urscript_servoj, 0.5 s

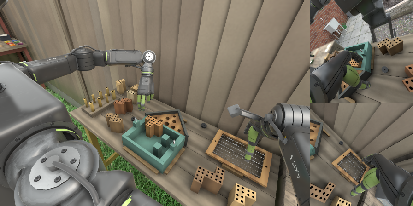R joints 93 85 -90 103 -95 57 -171, 473 -431 190, -1 -1 -100, 98 18 -2, 96, tips 15 -12 123, 21 106 124, 4 106 125, -13 107 122, -28 104 102. L joints 85 13 -89 57 122 -96 -103, 484 40 130, 0 1 -100, 85 53 0, 76, tips 15 -1 124, 24 -92 126, 6 -93 125, -10 -41 63, -22 -39 58. Torso joints 451. Base. Camera 35 -378 593, 63 48 -60, 61 -79 1
servoj([1.6203, 1.4807, -1.5625, 1.7987, -1.6578, 1.0010, -2.9788]) # right
rq_move(0) # right
set_thumb([0.015, -0.012, 0.123]) # right
set_index([0.021, 0.106, 0.124]) # right
set_middle([0.004, 0.106, 0.125]) # right
set_ring([-0.013, 0.107, 0.122]) # right
set_little([-0.028, 0.104, 0.102]) # right
servoj([1.4864, 0.2250, -1.5589, 0.9871, 2.1282, -1.6825, -1.7954]) # left
rq_move(52) # left
set_thumb([0.015, -0.001, 0.124]) # left
set_index([0.024, -0.092, 0.126]) # left
set_middle([0.006, -0.093, 0.125]) # left
set_ring([-0.010, -0.041, 0.063]) # left
set_little([-0.022, -0.039, 0.058]) # left
set_torso([0.451])
set_base([0.000, 0.000, 0.0000])

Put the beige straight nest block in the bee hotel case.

servoj([1.6180, 1.4828, -1.5640, 1.7945, -1.6547, 0.9968, -2.9849]) # right
servoj([1.4333, 0.5875, -1.5149, 1.0365, 2.1283, -1.3634, -1.4126]) # left
rq_move(51) # left
set_thumb([0.015, 0.000, 0.125]) # left
set_ring([-0.010, -0.040, 0.066]) # left
set_little([-0.021, -0.039, 0.059]) # left
set_torso([0.452])
set_base([0.000, 0.000, 0.0001])
